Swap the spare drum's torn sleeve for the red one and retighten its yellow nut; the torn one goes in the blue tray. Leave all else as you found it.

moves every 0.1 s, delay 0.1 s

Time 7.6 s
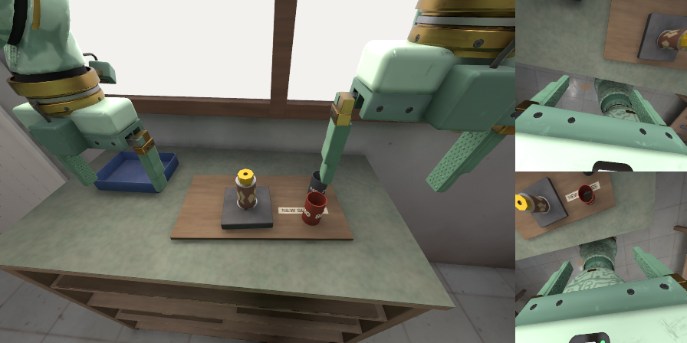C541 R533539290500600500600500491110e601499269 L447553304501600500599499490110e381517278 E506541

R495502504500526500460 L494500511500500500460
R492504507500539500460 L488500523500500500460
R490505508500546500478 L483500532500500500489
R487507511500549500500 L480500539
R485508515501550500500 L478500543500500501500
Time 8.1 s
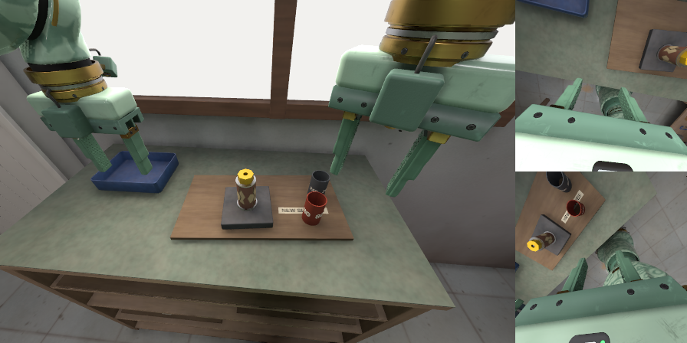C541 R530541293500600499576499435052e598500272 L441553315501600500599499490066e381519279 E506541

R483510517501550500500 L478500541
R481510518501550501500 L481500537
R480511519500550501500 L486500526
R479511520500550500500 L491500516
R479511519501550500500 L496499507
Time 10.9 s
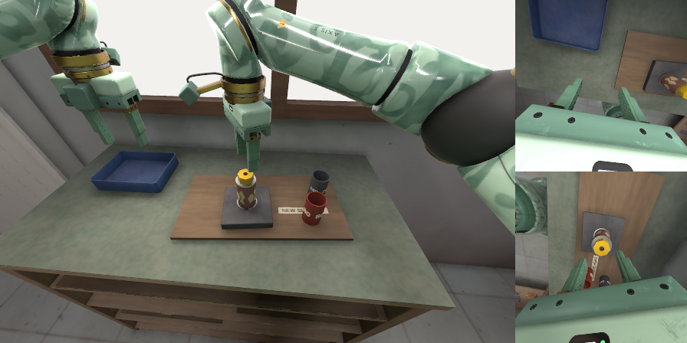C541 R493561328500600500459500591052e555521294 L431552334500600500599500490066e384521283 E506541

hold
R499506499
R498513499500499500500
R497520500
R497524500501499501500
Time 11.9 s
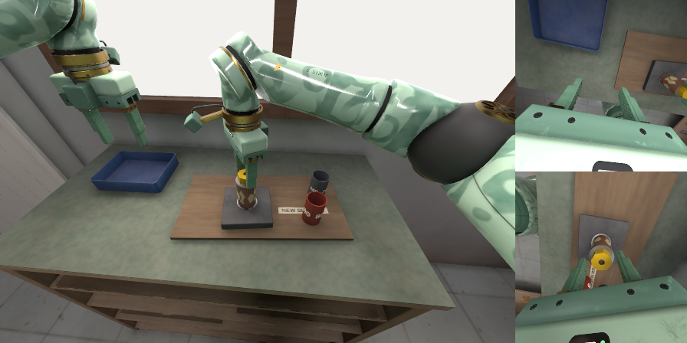C541 R492573328500600500458500591052e556529296 L431552334500600500599500490066e384521283 E506541

R500499500500500500460
R500500500500500500460
R500500499500500500460
R500500499500500500490
R500500499500500500490
R500500499500500500490
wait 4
R500500499500492500500
R500500499500483500500
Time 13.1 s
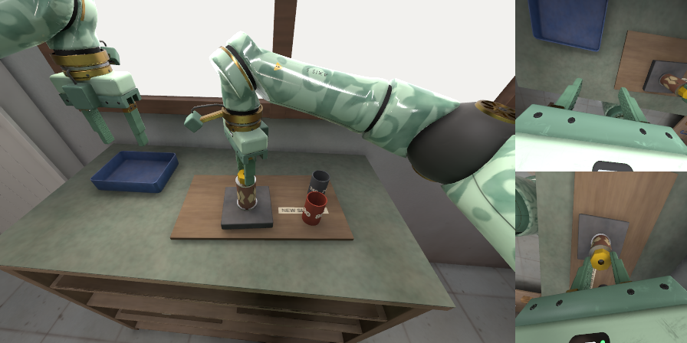C541 R492573328500600500458500591033e556529296 L431552334500600500599500490066e384521283 E506541

R500500499500473500500
R500500499500465499500
R500500499500455499500
R500500499500448500500
R501500499500447499500
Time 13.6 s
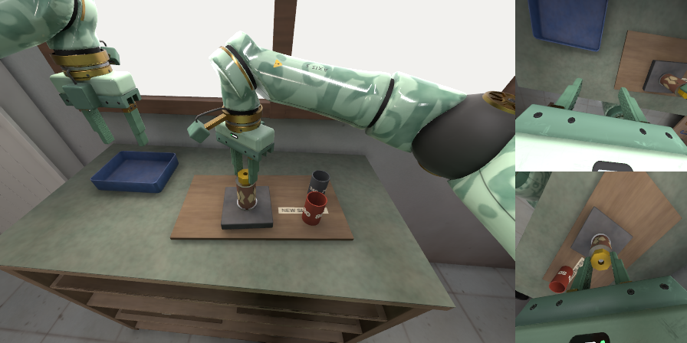C541 R492573329500600500412500547033e556526295 L431552334500600500599500490066e384521283 E506541

R501500499501446499500
R501500499500445500500
R501500499501446499500
R501500499501446500500e500498500
R501500499500446500500 Le501504501
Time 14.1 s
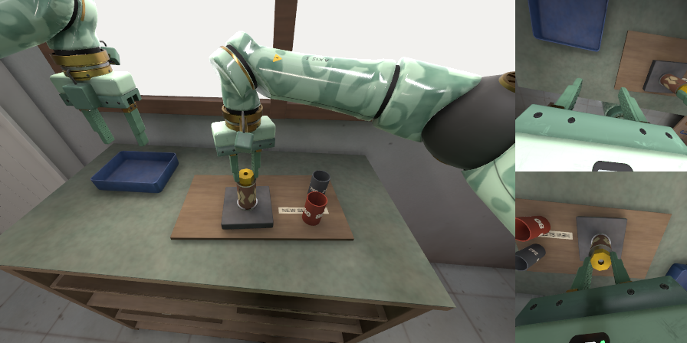C541 R492573328500600500409500459033e556522294 L431552334500600500599500490066e384521283 E506541

R501500499500446500500 L501499499
R501500499501446500500
R501500499501446500500
R501500499501446500500
R501500499501446499500
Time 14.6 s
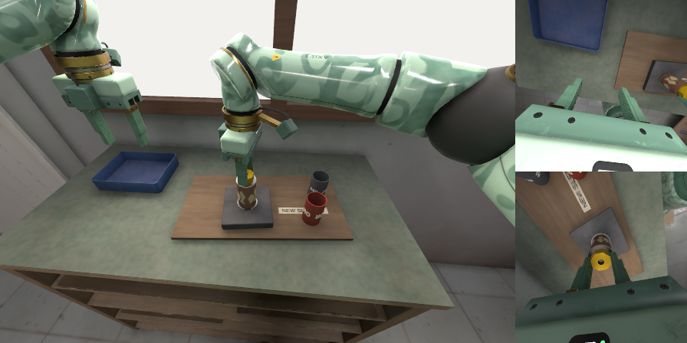C541 R492574329500600500486500401033e556520294 L431553335500600500599500490066e384522284 E506541

R501500499501446499500
R501500500501446500500
R501500500501445500500
R501500500501445500500
R501500500501446500500
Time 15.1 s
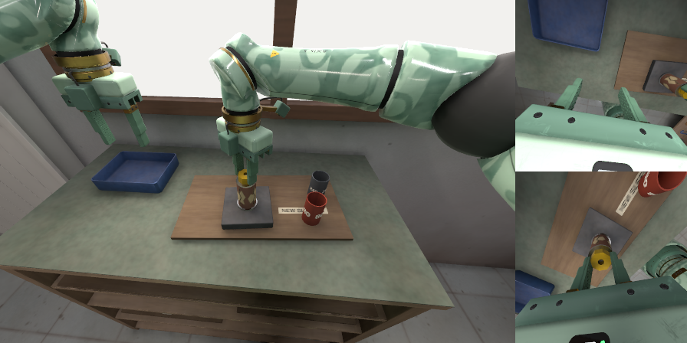C541 R492574329500600499576500435033e555517293 L431553335500600500599500490066e384522284 E506541

R501500500501446500500
R501500500501449500500
R501500500501465500500
R501500500501483500510
hold
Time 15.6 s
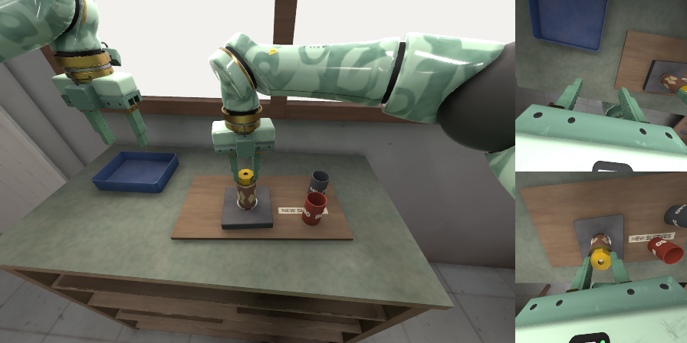C541 R492574329500600499598500519033e554515292 L431553335500600500599500490066e384522284 E506541

R500500500501499501500
hold
R500499500500504500500e502504501
R500499500500523500500
R500499500500544500500
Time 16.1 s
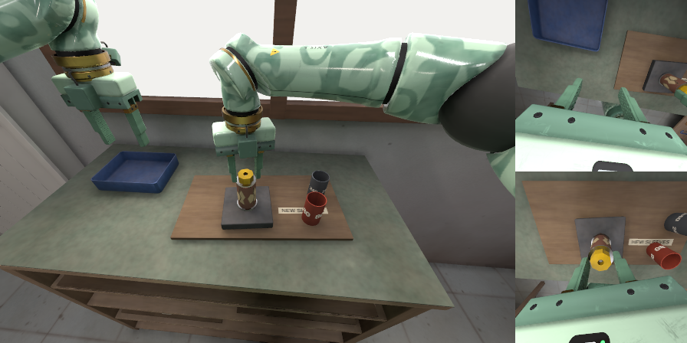C541 R492574329500600500598500522043e555516292 L431553335500600500599500490066e384522284 E506541

R500499499500555500500
R500499498500557500500
R500500499500556500500
R501500500500556500500
R500500499500556500500
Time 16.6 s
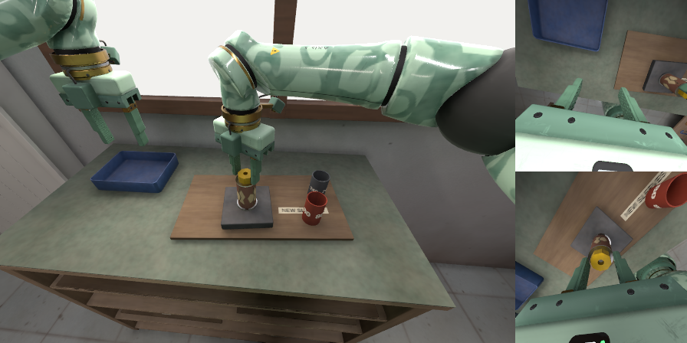C541 R492573328500600500568500427043e555517293 L431552334500600500599500490066e384522284 E506541

R500499499500556500500e502508502
R500499500500555500500
R500500500500557500500
R500500499501557500500
R500499499501556500500
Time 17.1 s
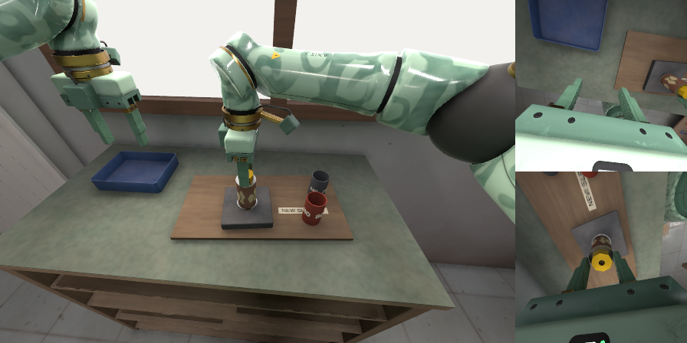C541 R492573328500600499470500404043e555520294 L431553334500600500599500490066e384522284 E506541

R500499499500556500500
R500500499500556500500
R500500499500556500500
R500499499500557500500
R500499499500556500500e501510502
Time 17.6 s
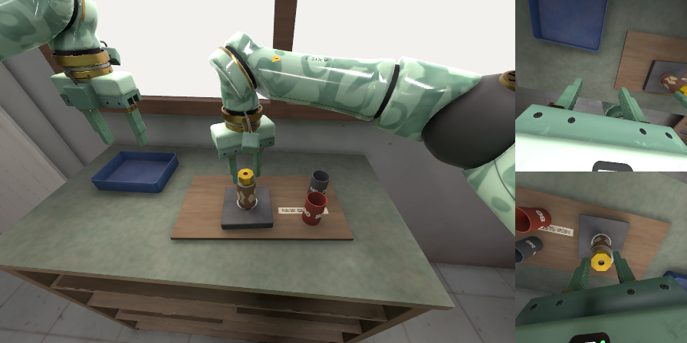C541 R492573328500600500405500467043e556522294 L431553334500600500599500490066e384522284 E506541

R500500500500556500500
R500500500500556500500
R500499499500557500500
R500499498500556500500
R500500499500556500500
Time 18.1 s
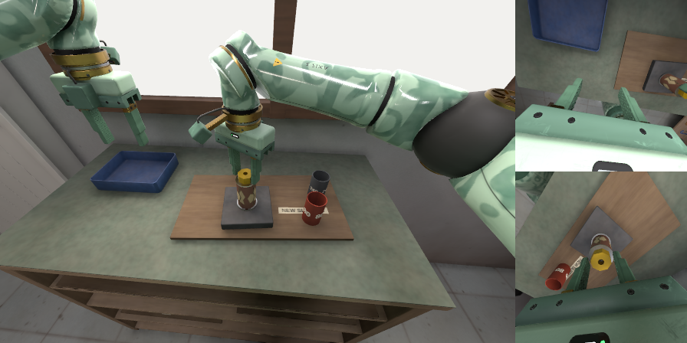C541 R492573328500600500424500565043e556527295 L431552334500600500599500490066e384522284 E506541

R501500500500557500500
R500500500500556500500e499512501
R500500499500556500500
R500500499500553500500
R500499500500535500500
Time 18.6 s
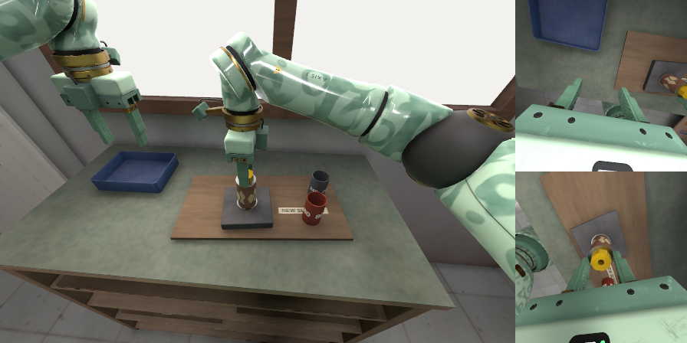C541 R492573328500600500520500598043e555532296 L431553335500600500599500490066e384522284 E506541

R500499499500517500500
R500499499500506500500
hold
hold
R500500499500499500460
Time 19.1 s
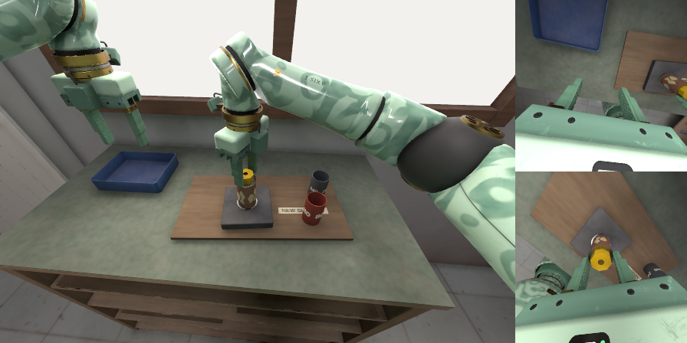C541 R492573328500600500552500585043e555534296 L431553335500600500599500490066e384522284 E506541

R500500499500499500460
R501499499500500500465
hold
hold
hold
R500499499500477500500
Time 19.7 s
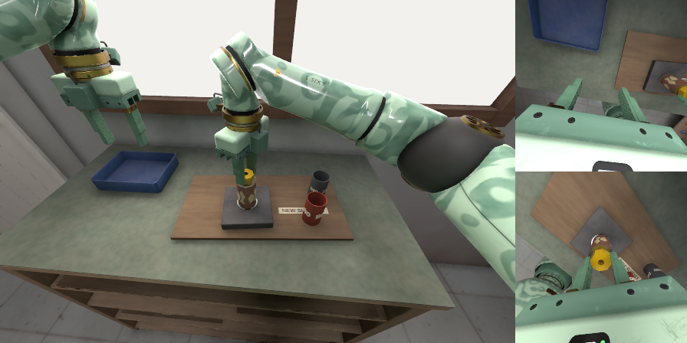C541 R492573328500600500552500586033e555534296 L431553335500600500599500490066e384522284 E506541

R500499499500453500500
R500499499500444500500
R501499499500444500500
R501499499500444500500e501493499
R501499499501444499500
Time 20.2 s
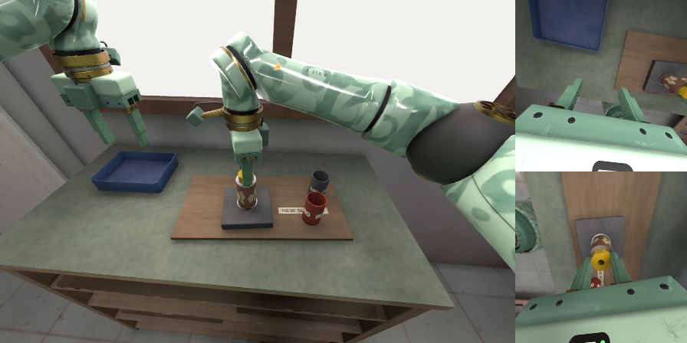C541 R492573328500600500469500595033e556530296 L431553335500600500599500490066e384522284 E506541

R500499499501444500500
R500499499501444500500
R500499499501444500500
R501499499501444500500
R501499499501443500500
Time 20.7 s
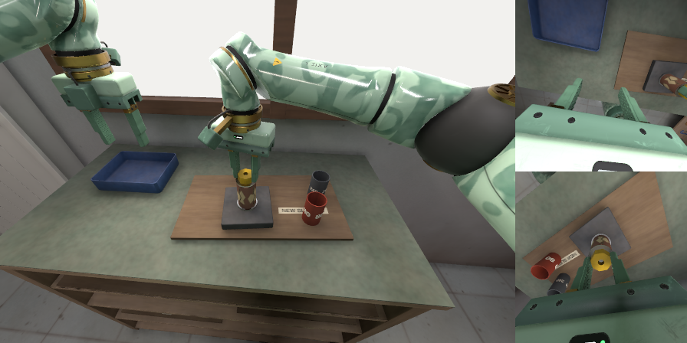C541 R492574329500600500402500521033e556525295 L431553335500600500599500490066e384522284 E506541

R501499499501444500500
R501499499501444500500
R501499499501444500500e500497500
R501499499501444500500
R501499499501444500500
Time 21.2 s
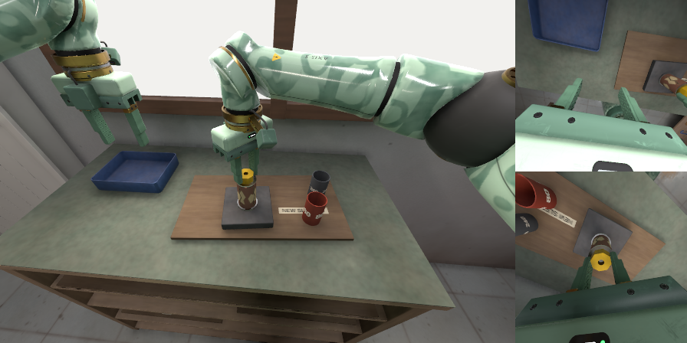C541 R492573328500600500433500426033e556521294 L431553334500600500599500490066e384522284 E506541

R501499499501444500500
R501499499501444500500
R501499499501444500500
R501499499500443500500
R501499500500444500500
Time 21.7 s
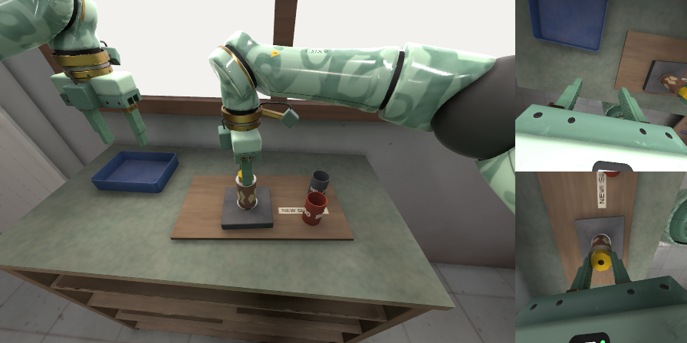C541 R492573328500600500531500405033e555518293 L431553334500600500599500490066e384522284 E506541

R501499500501444500500
R501499500501444500500
R501499500500444500500
R501499500500444500500
R501499500501447500500
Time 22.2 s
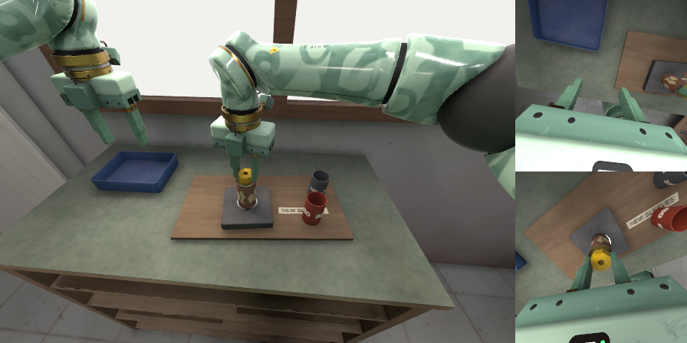C541 R492573328500600500598500479033e555516292 L431553334500600500599500490066e384522284 E506541

R501499500500464500500
R501499500500483500510
R501499500500494500500
hold
hold
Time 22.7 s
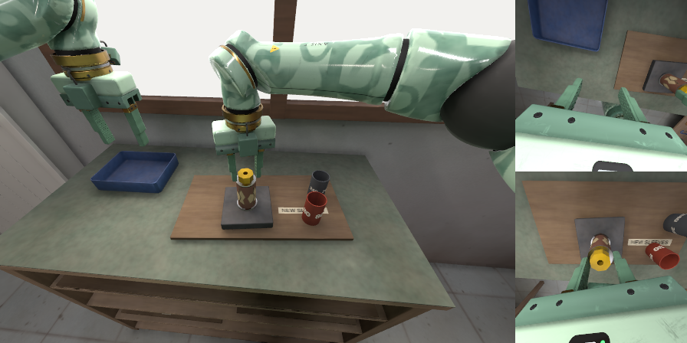C541 R492573329500600500597500524043e554515292 L431553334500600500599500490066e384522284 E506541

R499500499500504500500
R500500499500524500500
R500499499500544500500e502506502
R500499499500554500500
R500499500501556500500
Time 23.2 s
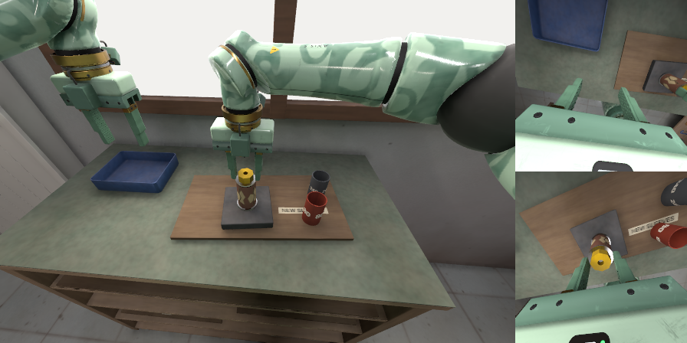C541 R492573328500600500598500481043e555516292 L431552334500600500599500490066e384522284 E506541

R500500499501557500500
R500500499500556501500
R500499499500557501500
R500499500500556500500
R500500499500556500500
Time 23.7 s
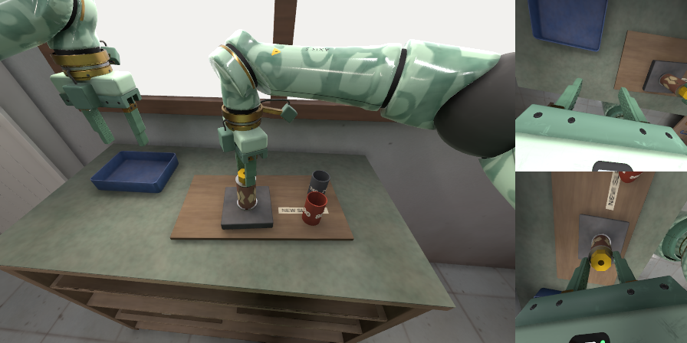C541 R492573328500600500532500405043e555517293 L431552334500600500599500490066e384522284 E506541

R500500499500556500500
R501499499500556500500e502508502
R500499499500556500500
R500499499500556500500
R500500499500556500500
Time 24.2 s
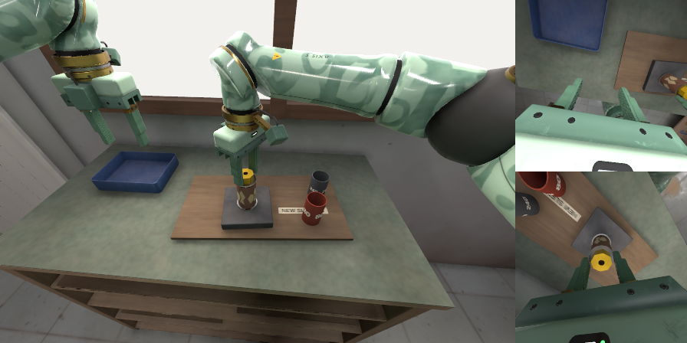C541 R492573328500600500434500425043e556521294 L431553335500600500599500490066e384522284 E506541

R500500500500555500500
R500500500500556500500
R500499499500557500500
R500499499501557500500
R500500499500556500500e500510502
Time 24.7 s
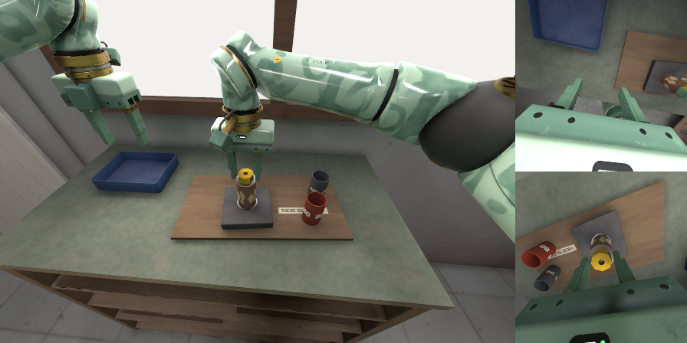C541 R492573329500600500402500519043e556524295 L431553335500600500599500490066e384522284 E506541

R500500499500556500500
R500499499500556500500
R500499499500556500500
R500500500500556500500
R500500500500556500500
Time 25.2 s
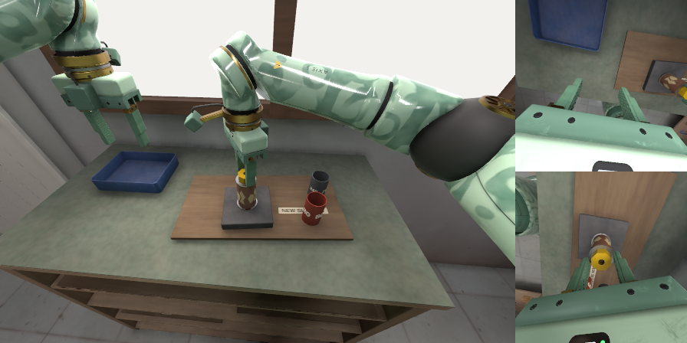C541 R492573329500600500478500598043e556529296 L431553335500600500599500490066e384522284 E506541

R500500499500556500500e498512502
R500499499500552500500
R500500499500536500500
R500499499500517500500
R500499499500506500500
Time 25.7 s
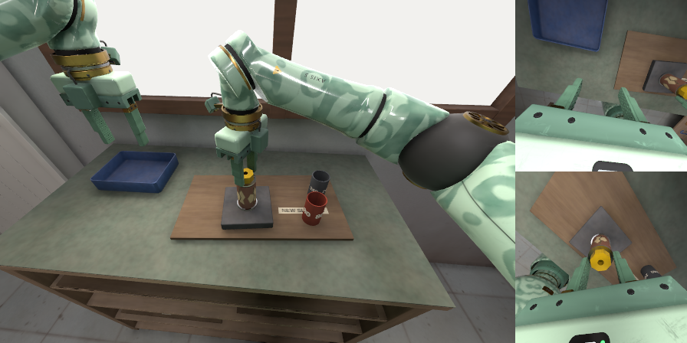C541 R492573328500600500551500586043e555533296 L431552334500600500599500490066e384522284 E506541

hold
hold
R500500499500499500460
R500500499500499500460
R500500499500500500460
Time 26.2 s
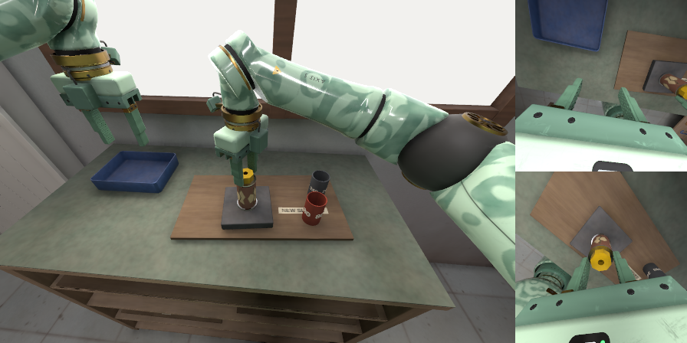C541 R492573328500600500552500586033e555533296 L431553334500600500599500490066e384522284 E506541

R500499499500500500490
R500499499500500500490
R500499499500500500490
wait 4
R501499499500477500500
R501499500500453500500
R501499500500445500500
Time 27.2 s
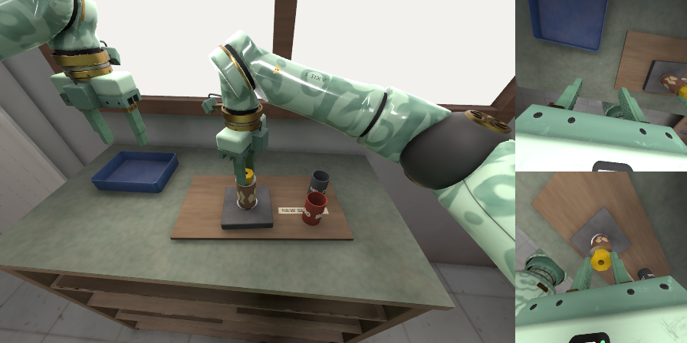C541 R492573328500600500531500595033e555532296 L431553334500600500599500490066e384522284 E506541

R500499499500444500500
R500499499500444500500
R500499499500443500500
R501499499500443500500e501495499
R501499499500443500500
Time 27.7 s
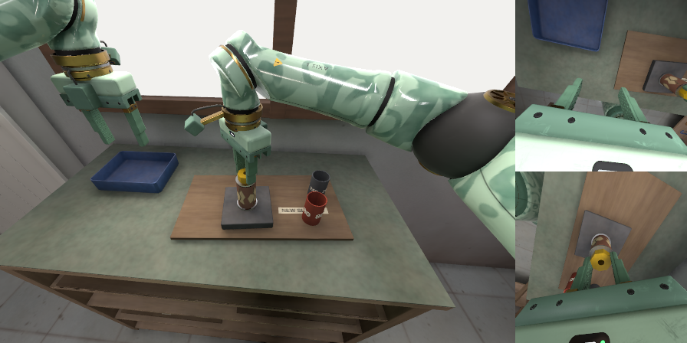C541 R492573328500600500433500574033e556527295 L431553334500600500599500490066e384522284 E506541

R501499499501444500500
R500499499501444500500
R501499499500444500500
R501499499500444500500
R501499499501444500500
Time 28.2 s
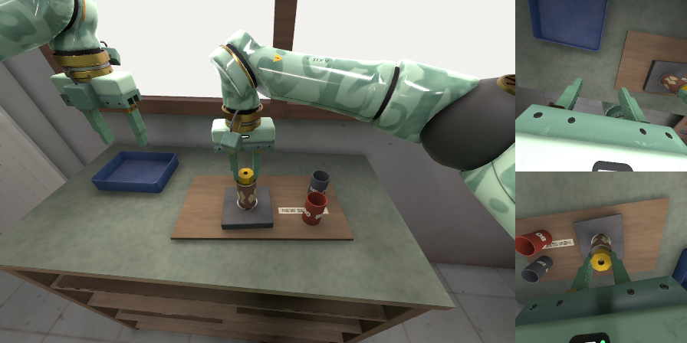C541 R492573328500600500402500479033e556523294 L431553334500600500599500490066e384522284 E506541

R501499499501444500500
R501499499500445500500
R501499499500445499500
R501499499501444499500
R501499499501443500500
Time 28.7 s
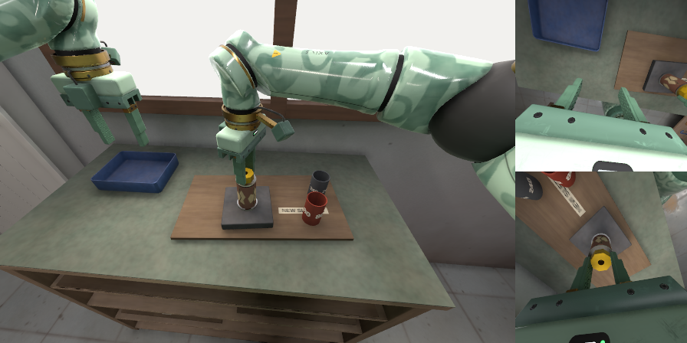C541 R492573328500600500469499405033e555519293 L431553334500600500599500490066e384522284 E506541

R501499500501443500500
R501499500501444500500
R501499500501444500500e500499500
R501499500501444500500
R501499500501444500500
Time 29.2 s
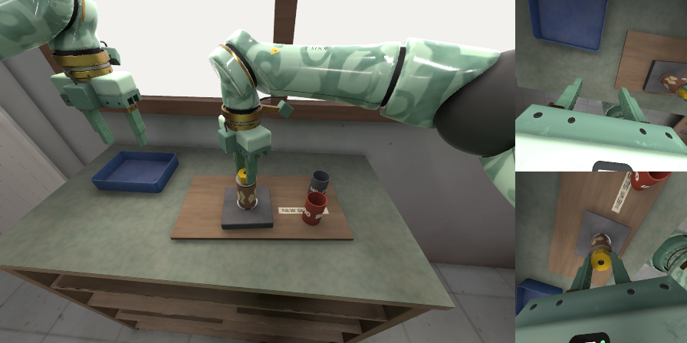C541 R492573328500600499567499426033e555517293 L431553334500600500599500490066e384522284 E506541

R501499500501444500500
R501499500501444500500
R501499500501448500500
R501499500500464500500
R501499500500482500510
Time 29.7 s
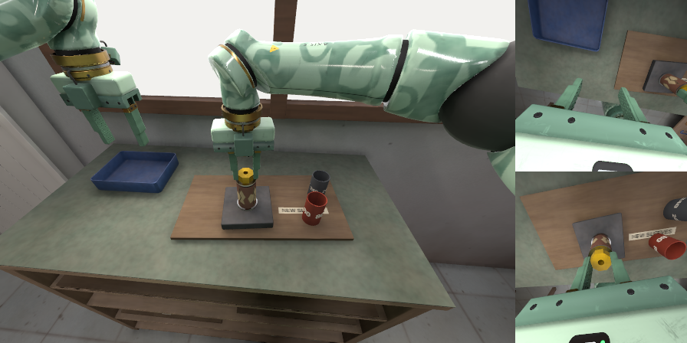C541 R492573328500600500599500515033e555515292 L431553334500600500599500490066e384522284 E506541

hold
hold
hold
R499500499500504500500
R500500499500523500500
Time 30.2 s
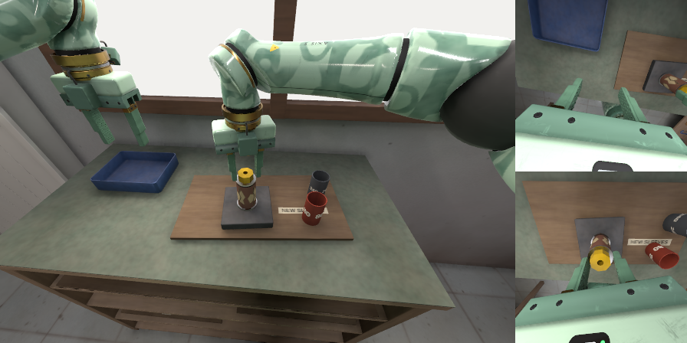C541 R492573328500600500598500522043e554515292 L431552334500600500599500490066e384522284 E506541

R500499499500544500500
R500499499500554501500
R500499499500556501500
R500499500500557500500e502507502
R500500500500556500500
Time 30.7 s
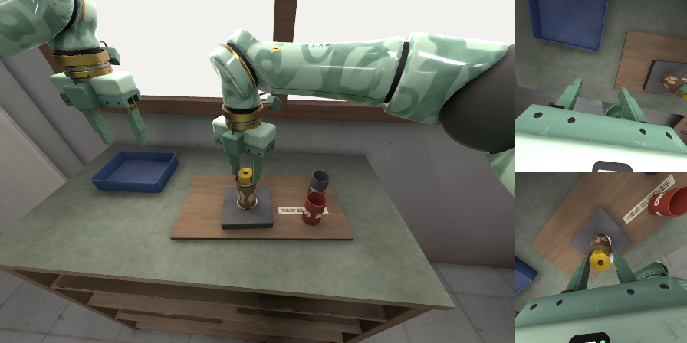C541 R492573328500600500582500442043e555516292 L431552334500600500599500490066e384522284 E506541

R500500499500555500500
R500499499500556500500
R500499499500557500500
R500500499500557500500
R500500500500556500500
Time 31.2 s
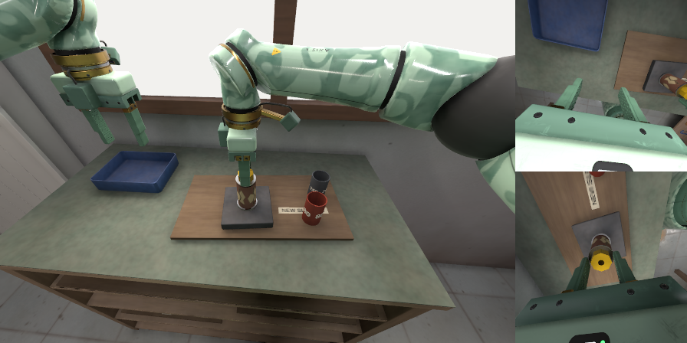C541 R492573328500600500491500400043e555518293 L431552334500600500599500490066e384522284 E506541

R500500499500556500500
R500499499500556500500
R500499499500556500500e501508502
R501499500500556500500
R500500500500557500500
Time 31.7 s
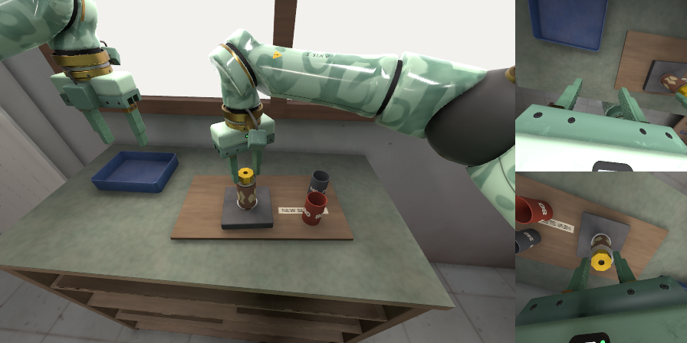C541 R492573328500600500409500458043e556521294 L431553334500600500599500490066e384522284 E506541

R500500499500556500500
R500500499500556500500
R500499499500556500500
R500499499500557500500e500510502
R500500499500556500500
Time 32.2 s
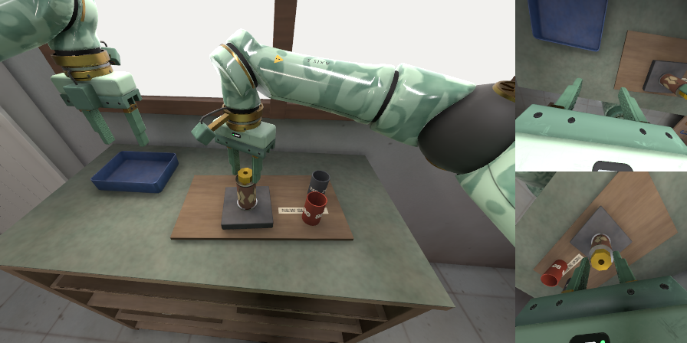C541 R492573328500600500425500566043e556526295 L431553334500600500599500490066e384522284 E506541

R500500500500556500500
R500500499500556500500
R500499499499556500500
R500499499499555500500
R500499499500553500500
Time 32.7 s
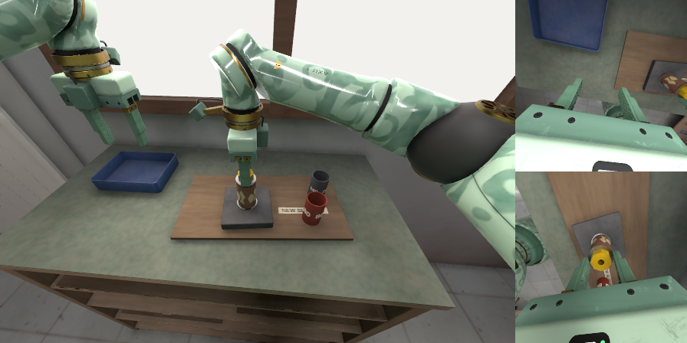C541 R492573329500600500509500600043e556529296 L431552334500600500599500490066e384522284 E506541

R500500499500536500500
R500500499500518500500
hold
hold
R501499499500500500500
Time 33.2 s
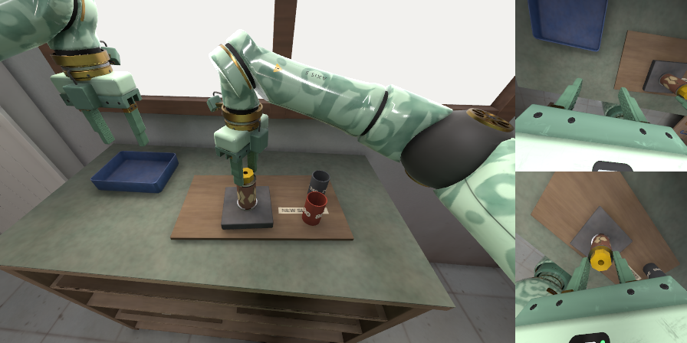C541 R492573328500600500552500586043e555532296 L431553334500600500599500490066e384522284 E506541

R501499500500500500460
R500499500500500500460
R500500500500500500467
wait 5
R500499500500477500500e500499500
R500499500500453500500
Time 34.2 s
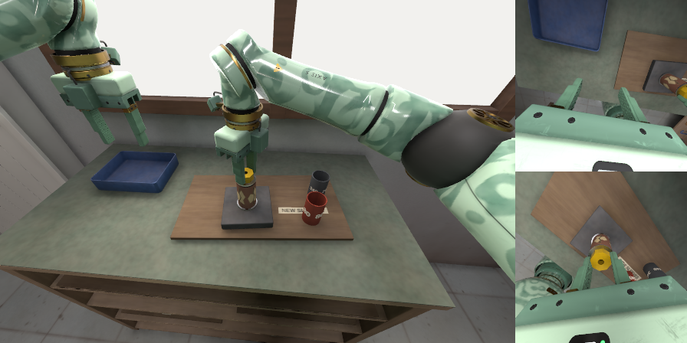C541 R492573328500600500549500587033e555532296 L431552334500600500599500490066e384522284 E506541

R500499500500444500500
R500499500500445500500
R500499499501444500500
R500499499501443500500
R500499499500444500500
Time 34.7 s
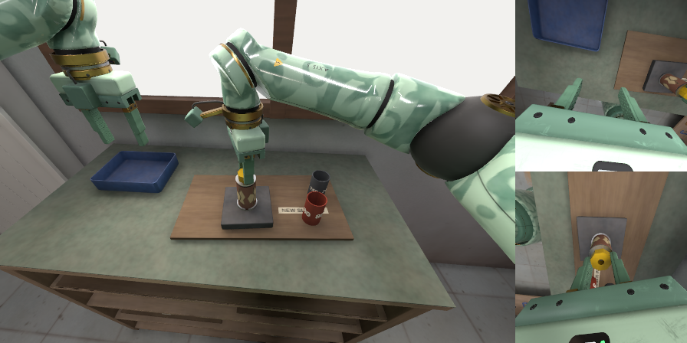C541 R492572328500600500459500591033e556527295 L431552334500600500599500490066e384522284 E506541

R500499499500443500500
R500499499501444500500
R500499499501444500500
R500499499500444500500
R500499498500444500500e500497499
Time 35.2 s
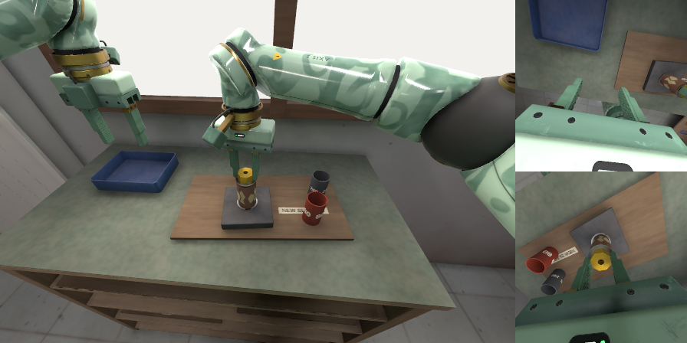C541 R492572328500600500401500510033e556522294 L431552334500600500599500490066e384522284 E506541

R501499498501444500500
R501499498500444500500
R501499499500444500500
R501499499500444500500
R501499499500444500500
